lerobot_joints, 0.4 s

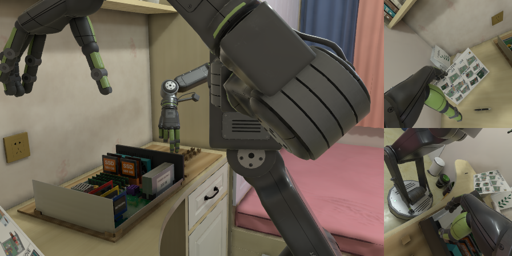R joints 64 93 -87 125 117 -60 -84, 252 -299 159, 2 0 -100, -19 98 0, 50, tips 15 14 124, 24 79 126, 6 80 125, -10 40 66, -21 39 60. L joints 89 104 -41 120 104 -96 21, 283 428 474, 0 -2 -100, -100 0 0, 96, tips 15 12 123, 21 -106 124, 4 -106 125, -13 -107 122, -28 -104 102. Torso joints 457. Base. Camera 56 870 531, 11 -96 -25, -99 -11 -1
{"right_j1.pos": 64.2, "right_j2.pos": 92.9, "right_j3.pos": -86.8, "right_j4.pos": 124.9, "right_j5.pos": 116.6, "right_j6.pos": -60.2, "right_j7.pos": -84.2, "right_grip.pos": 52, "right_thumb_x.pos": 14.9, "right_thumb_y.pos": 14.4, "right_thumb_z.pos": 124.5, "right_index_x.pos": 24.0, "right_index_y.pos": 79.1, "right_index_z.pos": 125.6, "right_middle_x.pos": 6.1, "right_middle_y.pos": 79.5, "right_middle_z.pos": 125.5, "right_ring_x.pos": -9.7, "right_ring_y.pos": 40.4, "right_ring_z.pos": 66.1, "right_little_x.pos": -20.9, "right_little_y.pos": 39.4, "right_little_z.pos": 59.5, "left_j1.pos": 89.1, "left_j2.pos": 103.7, "left_j3.pos": -40.6, "left_j4.pos": 119.9, "left_j5.pos": 104.0, "left_j6.pos": -96.0, "left_j7.pos": 21.4, "left_grip.pos": 100, "left_thumb_x.pos": 15.1, "left_thumb_y.pos": 12.0, "left_thumb_z.pos": 123.1, "left_index_x.pos": 21.1, "left_index_y.pos": -105.7, "left_index_z.pos": 124.2, "left_middle_x.pos": 4.0, "left_middle_y.pos": -106.2, "left_middle_z.pos": 125.3, "left_ring_x.pos": -12.5, "left_ring_y.pos": -106.9, "left_ring_z.pos": 121.5, "left_little_x.pos": -28.1, "left_little_y.pos": -104.4, "left_little_z.pos": 102.2, "t1.pos": 457.1, "forward.pos": 0.0, "left.pos": 0.0, "turn_left.pos": 0.0}

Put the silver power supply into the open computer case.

{"right_j1.pos": 63.6, "right_j2.pos": 114.1, "right_j3.pos": -91.2, "right_j4.pos": 132.5, "right_j5.pos": 118.2, "right_j6.pos": -42.5, "right_j7.pos": -68.4, "right_grip.pos": 52, "right_thumb_x.pos": 15.0, "right_thumb_y.pos": 14.1, "right_thumb_z.pos": 124.5, "right_index_x.pos": 24.0, "right_index_y.pos": 79.1, "right_index_z.pos": 125.6, "right_middle_x.pos": 6.1, "right_middle_y.pos": 79.5, "right_middle_z.pos": 125.4, "right_ring_x.pos": -9.8, "right_ring_y.pos": 40.4, "right_ring_z.pos": 65.6, "right_little_x.pos": -20.6, "right_little_y.pos": 39.4, "right_little_z.pos": 59.6, "left_j1.pos": 89.1, "left_j2.pos": 104.0, "left_j3.pos": -41.0, "left_j4.pos": 120.1, "left_j5.pos": 104.0, "left_j6.pos": -95.5, "left_j7.pos": 21.3, "left_grip.pos": 100, "left_thumb_x.pos": 15.1, "left_thumb_y.pos": 12.0, "left_thumb_z.pos": 123.1, "left_index_x.pos": 21.1, "left_index_y.pos": -105.6, "left_index_z.pos": 124.2, "left_middle_x.pos": 4.0, "left_middle_y.pos": -106.2, "left_middle_z.pos": 125.3, "left_ring_x.pos": -12.5, "left_ring_y.pos": -106.9, "left_ring_z.pos": 121.5, "left_little_x.pos": -28.1, "left_little_y.pos": -104.4, "left_little_z.pos": 102.2, "t1.pos": 458.8, "forward.pos": 0.1, "left.pos": 0.1, "turn_left.pos": 0.0}
